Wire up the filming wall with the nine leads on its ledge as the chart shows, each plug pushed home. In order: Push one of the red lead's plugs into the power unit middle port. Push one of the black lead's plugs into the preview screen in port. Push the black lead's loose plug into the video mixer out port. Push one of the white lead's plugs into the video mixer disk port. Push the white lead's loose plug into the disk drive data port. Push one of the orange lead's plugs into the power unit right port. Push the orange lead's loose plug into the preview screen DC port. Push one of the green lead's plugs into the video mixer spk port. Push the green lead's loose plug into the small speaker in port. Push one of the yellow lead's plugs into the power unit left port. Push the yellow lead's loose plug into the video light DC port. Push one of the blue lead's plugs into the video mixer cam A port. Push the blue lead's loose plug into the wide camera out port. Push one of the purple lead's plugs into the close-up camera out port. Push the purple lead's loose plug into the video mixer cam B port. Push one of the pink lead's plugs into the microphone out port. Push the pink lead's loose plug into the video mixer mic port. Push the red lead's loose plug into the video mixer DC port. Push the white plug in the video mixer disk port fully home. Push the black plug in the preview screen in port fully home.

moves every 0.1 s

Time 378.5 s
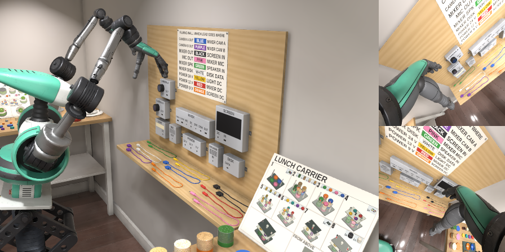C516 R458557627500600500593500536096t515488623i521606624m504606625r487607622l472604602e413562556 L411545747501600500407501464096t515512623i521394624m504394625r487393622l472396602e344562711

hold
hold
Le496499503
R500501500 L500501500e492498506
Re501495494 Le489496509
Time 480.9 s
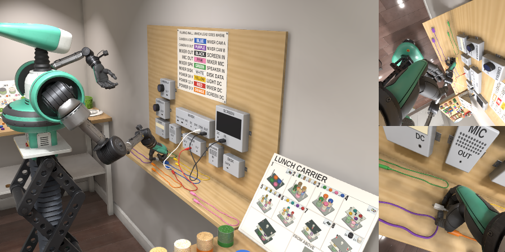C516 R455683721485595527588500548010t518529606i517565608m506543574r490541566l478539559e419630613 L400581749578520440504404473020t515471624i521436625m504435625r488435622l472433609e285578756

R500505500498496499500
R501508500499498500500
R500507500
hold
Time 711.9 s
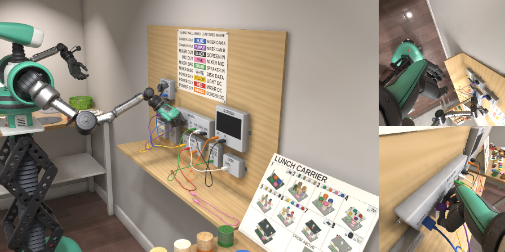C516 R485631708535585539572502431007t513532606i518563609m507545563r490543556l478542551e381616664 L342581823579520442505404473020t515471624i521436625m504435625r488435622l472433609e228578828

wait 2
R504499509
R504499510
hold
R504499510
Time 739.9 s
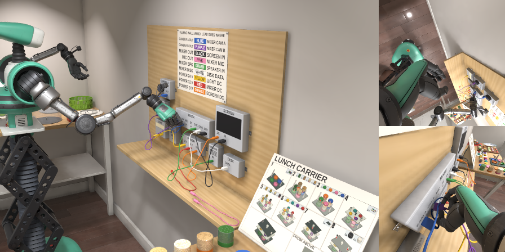C516 R483631707543584533559501419008t515531607i518562610m506545563r490543556l478542551e378621673 L342581823579520442505404473020t515471624i521436625m504435625r488435622l472433609e228578828

R504500502500502501500
R504500503
hold
R504500502501501499500
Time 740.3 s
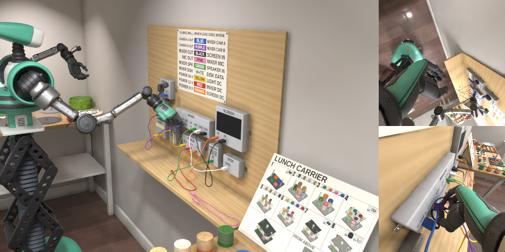C516 R483631707543584533558502419008t515531607i518562610m506545563r490543556l478542551e378620673 L342581823579520442505404473020t515471624i521436625m504435625r488435622l472433609e228578828

hold
R503501502500501500500
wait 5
R503500502
hold
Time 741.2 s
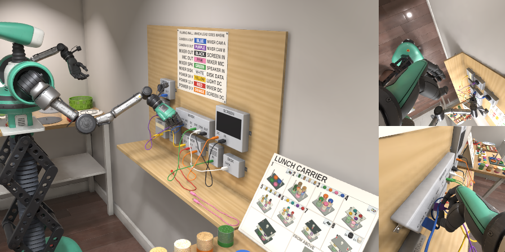C516 R483631707543584533558502418008t515531607i518562610m506545563r490543556l478542551e378620673 L342581823579520442505404473020t515471624i521436625m504435625r488435622l472433609e228578828

hold
R502500502
R501501501
hold
R501500501
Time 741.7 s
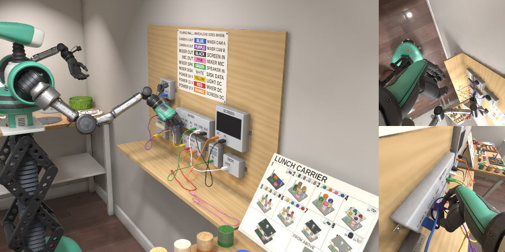C516 R483631707543584533558502418008t515531607i518562610m506545563r490543556l478542551e378621673 L343581824579520442505404473020t515471624i521436625m504435625r488435622l472433609e228578828

R500498501
R501499501
R501500499
R500500498
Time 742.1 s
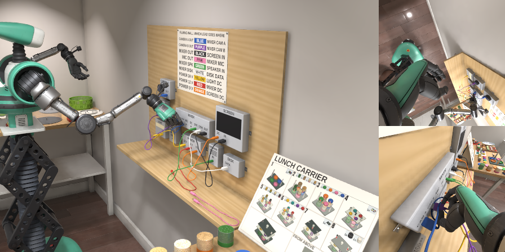C516 R483630707543584533558502418008t515531607i518562610m506545563r490543556l478542551e378621673 L343581824579520442505404473020t515471624i521436625m504435625r488435622l472433609e228578828

R501499499
R501500499
R501502499
R501501499
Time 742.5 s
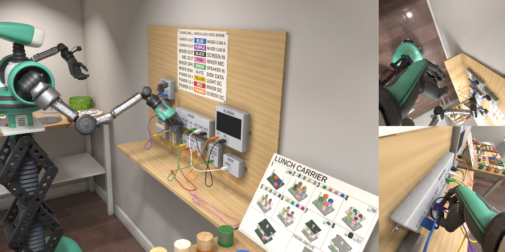C516 R483631707543584533558502418008t516531607i518562610m506545563r490543556l478542551e378621673 L343581824579520442505404473020t515471624i521436625m504435625r488435622l472433609e228578828

R502500500
R502500500
hold
R502501501
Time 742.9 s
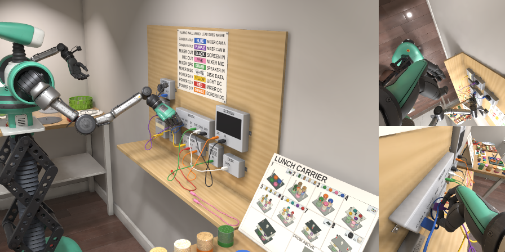C516 R483631706543584533557502418008t516531607i518562610m506545563r490543556l478542551e378621673 L343581824579520442505404473020t515471624i521436625m504435625r488435622l472433609e228578828

hold
hold
R502501500
R500502501
hold
